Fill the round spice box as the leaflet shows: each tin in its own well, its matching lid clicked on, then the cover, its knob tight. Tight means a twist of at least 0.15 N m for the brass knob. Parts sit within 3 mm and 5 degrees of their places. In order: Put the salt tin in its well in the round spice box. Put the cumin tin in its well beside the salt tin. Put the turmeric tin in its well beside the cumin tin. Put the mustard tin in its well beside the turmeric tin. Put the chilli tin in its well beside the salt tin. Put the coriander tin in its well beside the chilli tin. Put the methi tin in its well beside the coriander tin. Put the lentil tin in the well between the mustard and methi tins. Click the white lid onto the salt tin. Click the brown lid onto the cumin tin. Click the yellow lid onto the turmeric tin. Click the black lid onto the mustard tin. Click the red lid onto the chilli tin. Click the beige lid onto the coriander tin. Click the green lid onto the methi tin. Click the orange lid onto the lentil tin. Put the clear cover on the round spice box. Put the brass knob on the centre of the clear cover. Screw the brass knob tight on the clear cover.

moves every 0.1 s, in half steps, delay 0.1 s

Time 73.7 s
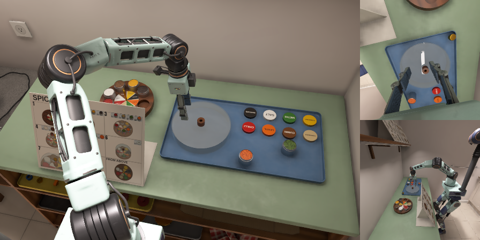C551 R493720438507600499515500599060e425617386

R604502469500482503500e577500512
R604502469498482501500e579504511
R602504471500482500500e580506510
R604506469501482502500e582510505
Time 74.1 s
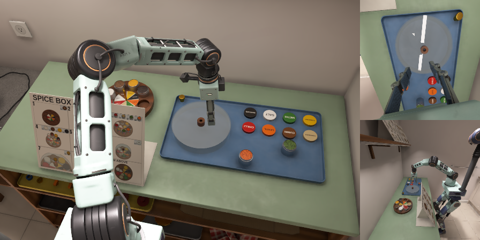C551 R516720431506600499501500600060e442617389

R607506470500482503500
R604508469500482503500
R602510471501482502500
R602510471500482500500
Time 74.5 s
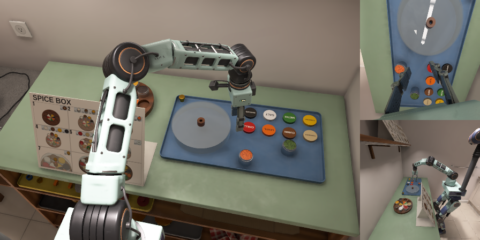C551 R539721425503600500487500599060e462621390

R604512469500482500500e588538490
R602516471501482502500
R602518471500482503500
R600524470498482501500
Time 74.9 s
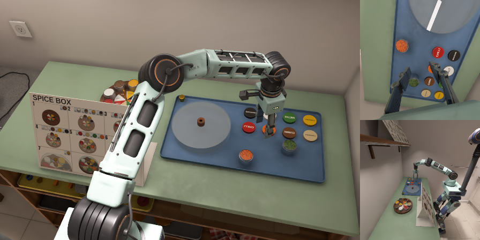C551 R562724418502600500473500596060e482629387

R595532471500482500500
R578538478501486502500
R548538486500490500500
R522530495502494499500
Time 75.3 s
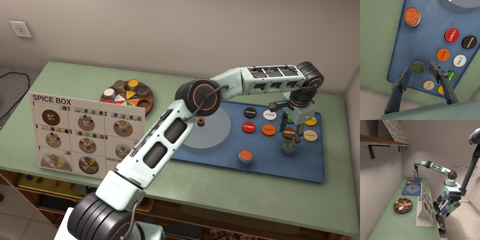C551 R582730412500600499461500592060e503642379

R506514501
hold
hold
hold
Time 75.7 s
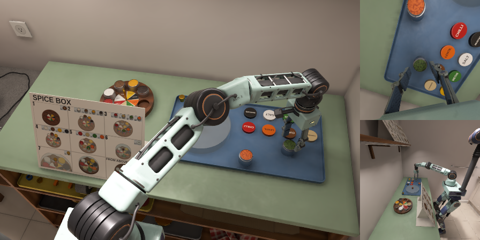C551 R585735411500600500459500591060e506646377

hold
R501518502
R501536502
R500542500
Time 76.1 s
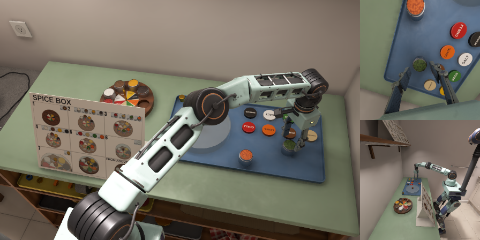C551 R585736411500600500459500591060e506647377

R500534500
R502518499
R502508499
hold
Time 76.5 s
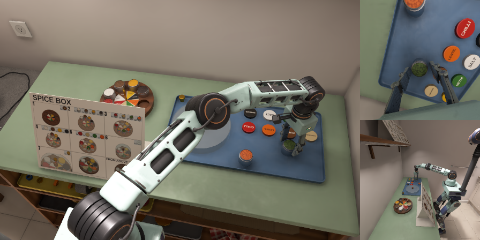C551 R585743412500600500459500591060e507651377

R499500498500500500460
R500500500500500500460
R500500500500500500460
R500500500500500500460
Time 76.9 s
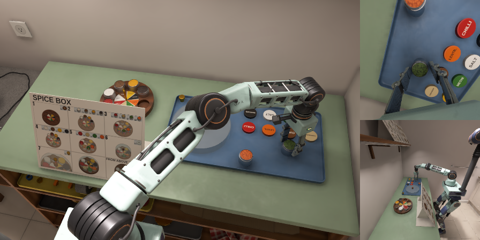C551 R585743411500600500459500591053e507650377

R500500500500500500490
R500500500500500500490
R500500500500500500490
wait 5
R498480501e494494505
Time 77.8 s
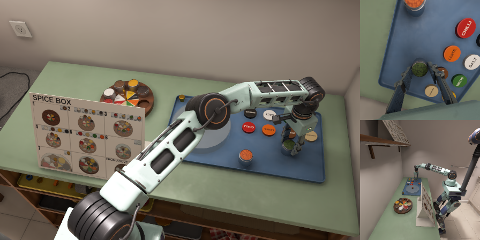C551 R585743411500600500459500591048e507650377

R491458502
R462444513
R432442522
R409450531
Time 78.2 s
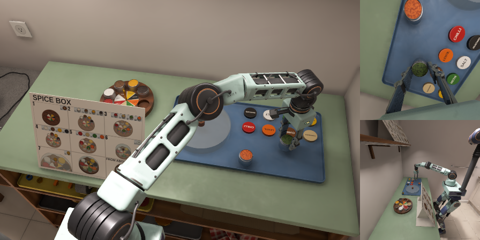C551 R582736412500600501459499591048e502644380

R400462533
R399474531e410452529
R396480533
R396484533
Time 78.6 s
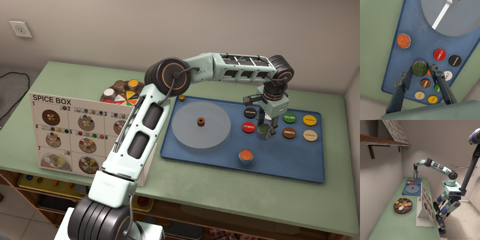C551 R558727420501600501459500591048e483630387

R396486533
R396488533
R396490533e421476505
R398490534e422480502
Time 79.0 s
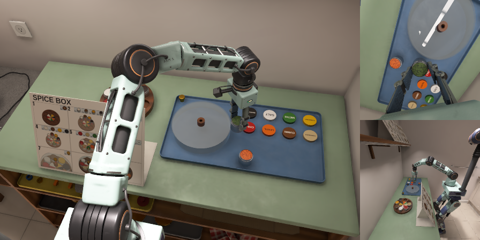C551 R538724426501600500459500591048e465621389

R396492533e425482499
R396494533e428484494
R396496533e431486492
R394496535500500500500e433488490
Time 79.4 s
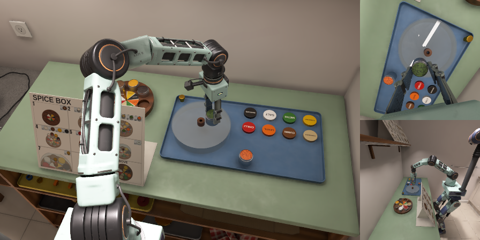C551 R512723435500600500459500591048e448617389

R397496535e436492491
R394500535e437498489
R396500533e441500488
R396500533e444502489
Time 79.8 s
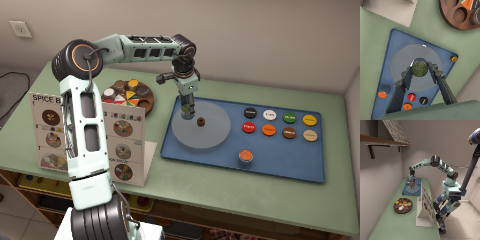C551 R489722442501600500459501591048e433615387

R396500533501500502500e447504489
R396504533e448508490
R397504532e451512491
R396506533e454516491
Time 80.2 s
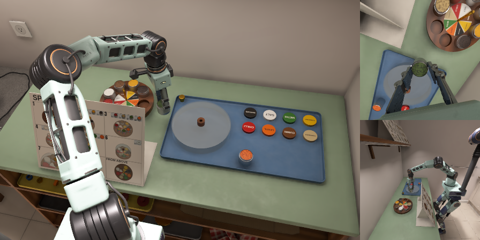C551 R466723449501600500459501591048e420616384

R396508533e457518491
R398510534e459522494
R402514531e463526496
R428520523501500502500e474524500
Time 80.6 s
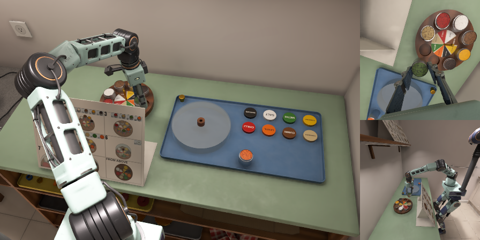C551 R446724456501600500459501591048e410620383

R457522514
R482514507
hold
hold
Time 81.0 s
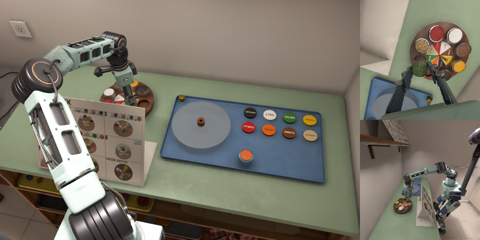C551 R435728459500600500459500591048e406625383

hold
R501520502
R500542503
R500550503
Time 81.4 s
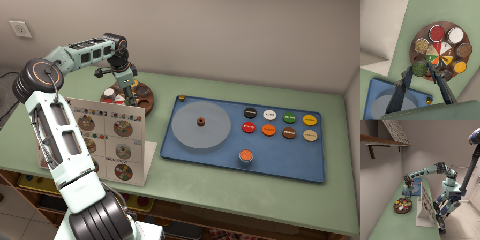C551 R435731459500600500459500591048e407625383

R501544502
R500538500
R500530500
R503518500
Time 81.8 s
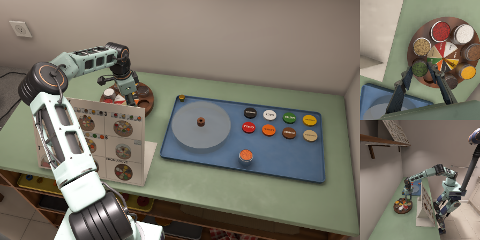C551 R435740459500600500459500591048e407631386

hold
R500502500
hold
R500502500500500500511
hold
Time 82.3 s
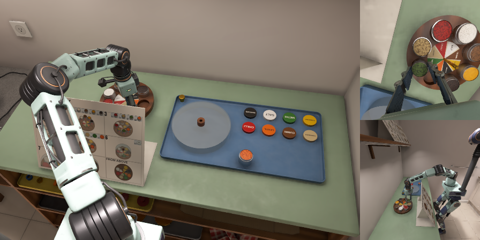C551 R435742460500600500459500591048e407632387

hold
hold
R500496500
R500478500
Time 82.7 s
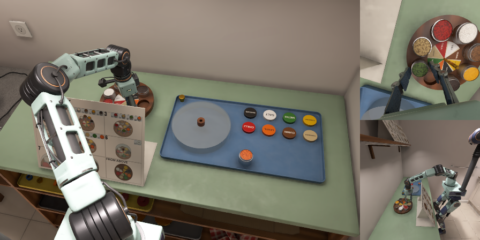C551 R435742460500600500459500591060e407632387

R502458499
R509432495500498500500e496468483
R522418489e501456479
R553434473499494498500
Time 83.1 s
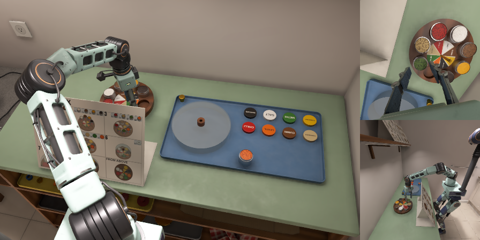C551 R436733459500600500459500591060e407627384

R581462457499492498500
R596482450500492500500
R598488449498492501500
R596494450497492500500e538476500
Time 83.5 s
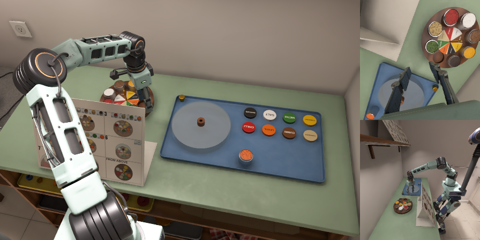C551 R451723451500600501454499589060e412616381

R596496450499492498500e537482501
R595498448499492498500
R596498450499492498500
R598502449499492498500
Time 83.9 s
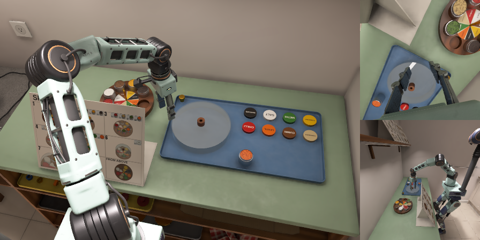C551 R472722440500600501448499586060e422610381

R598504449499492498500e552490507
R596504447499490498500e553496508
R595506448499492498500e558498507
R596508450500492500500e560500508
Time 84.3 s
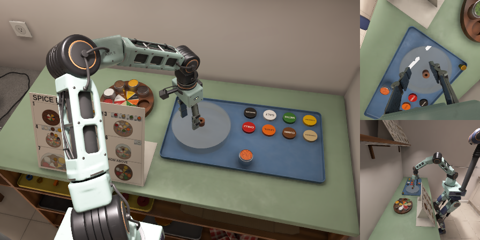C551 R496723427500600500442500581060e434607382

R596508450500492500500
R595510448499492498500
R595512448499492498500
R596516450500492500500
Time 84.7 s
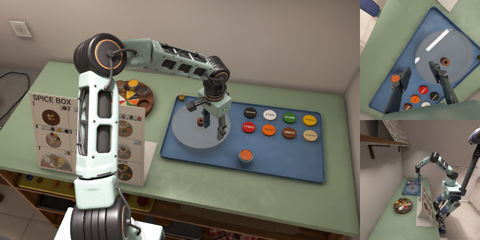C551 R517725416500600500437500578060e448608383

R596518450500492500500e571520504
R590524452499492498500
R586528453499492498500
R560534466500494500500
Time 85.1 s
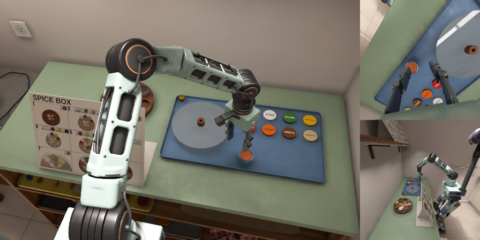C551 R535729407500600500433500574060e465612384

R533532483502496499500
R512520496500498497500
hold
hold
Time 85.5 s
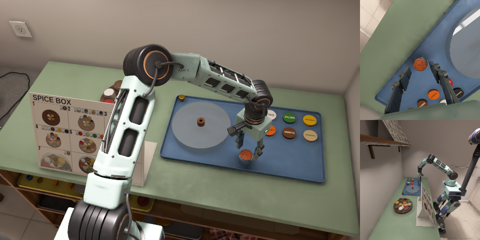C551 R544735402500600500430500571060e473616384

hold
R497516500
R494534499
R496540498
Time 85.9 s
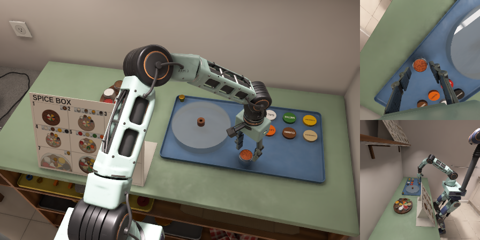C551 R544737402500600500430500572060e473617384

R500532500
R498518501
hold
R500500500
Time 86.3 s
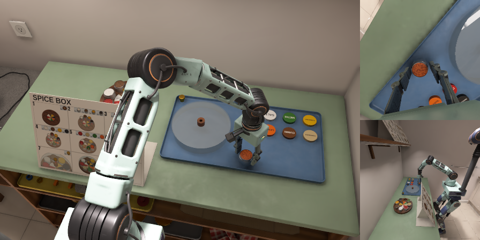C551 R543743402500600500430500572060e475620386

R502500499500500500460
R502500499500500500460
R500500500500500500460
R500500500500500500460
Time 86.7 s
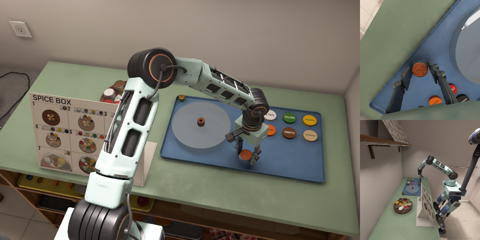C551 R543743402500600500430500572049e475620385

R500500500500500500490
R500500500500500500490
R500500500500500500490
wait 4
R500478500e492492499
R495456504e481480495
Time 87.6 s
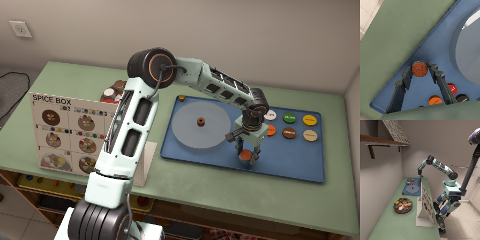C551 R543743402500600500430500572048e475620386

R472440520500496500500e462466492
R447440536500490500500e447462492
R426452552500488500500e435468496
R416468558498490501500
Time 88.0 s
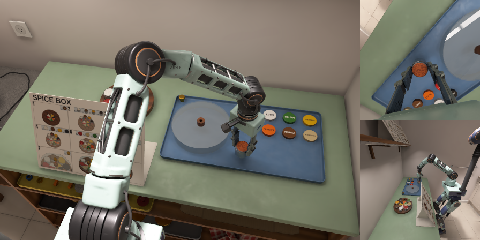C551 R538732406501600500428500569048e467613384

R411476565498490501500
R410482563500488500500
R411486562501488502500
R411490562501490502500e444500501
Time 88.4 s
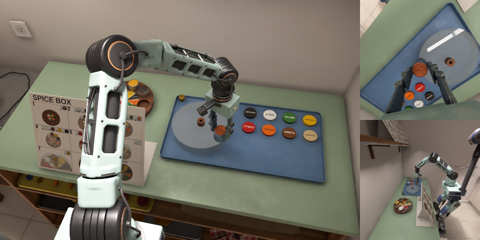C551 R518726419501600500422501563048e453609383

R410492563500490500500e444506504
R408494565500488500500e447508505
R410496563500488500500
R410498563501490502500
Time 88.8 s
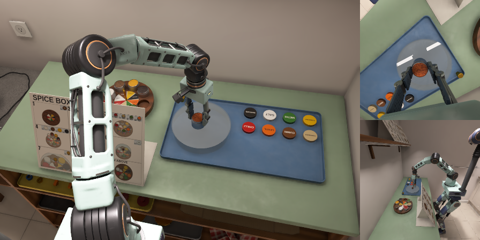C551 R499724433501600500417501556048e440609384

R411498562501490502500
R410498563501488502500
R410500563501488502500e461526509
R410502563500488500500
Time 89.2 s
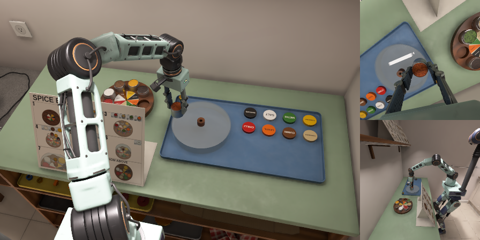C551 R479723447500600500413500549048e432612385

R411504562500490500500
R408506565501490502500
R410508563501488502500
R416510558501488502500
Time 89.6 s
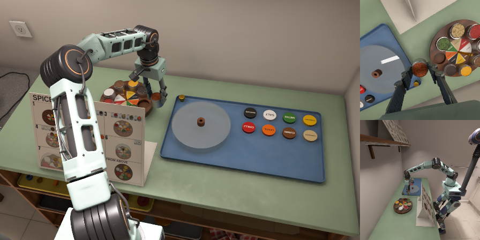C551 R459724461500600499409501542048e424620388

R439516542503492500500
R462520526503496500500
R482512512
hold
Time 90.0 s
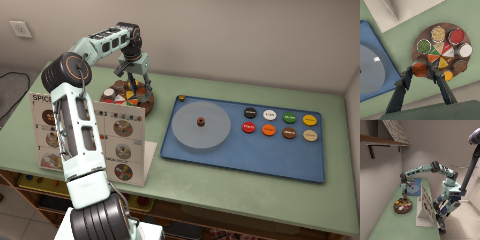C551 R445728470501600500407501536048e422628391

hold
hold
R501522502
R503542503e496528511
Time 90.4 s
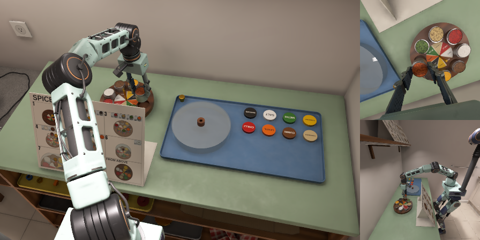C551 R444728471500600500407500536048e421628391

R501550502
R500544500
R500538500
R500532500
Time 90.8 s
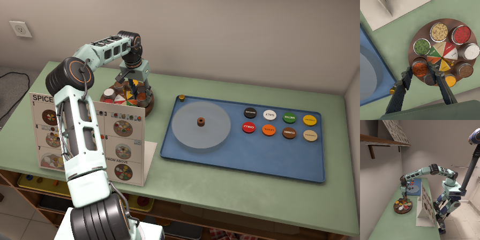C551 R445737471500600500407500536048e421634393

R503524503
hold
hold
hold
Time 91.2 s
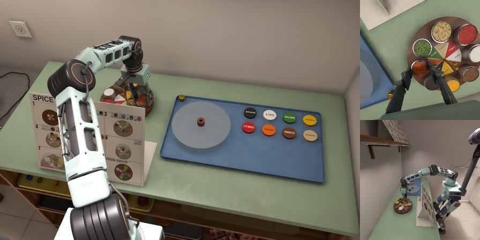C551 R444741471500600500407500536049e421636394

R501502502500500500511
hold
hold
hold
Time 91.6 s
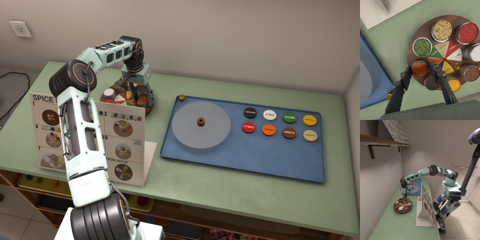C551 R445742471500600500407500536059e422637394

R500496500
R500480500
R502460499
R509436498502500499500
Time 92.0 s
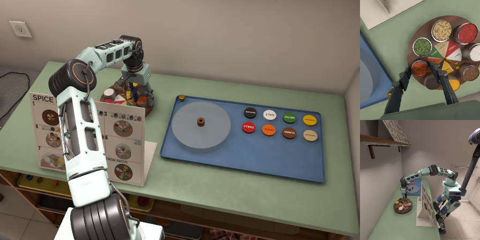C551 R445741471500600500407500536060e422635394

R525424495502502499500
R559444493504506499500e517462489
R592472487504508499500e529474497
R604490485504508499500e537482501
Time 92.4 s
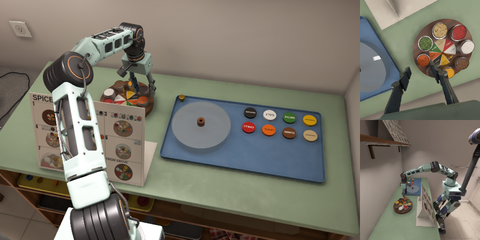C551 R451726470501600502407500537060e423627391

R607494485506508498500
R604498485505508496500
R605500486506508495500
R607502485506508495500
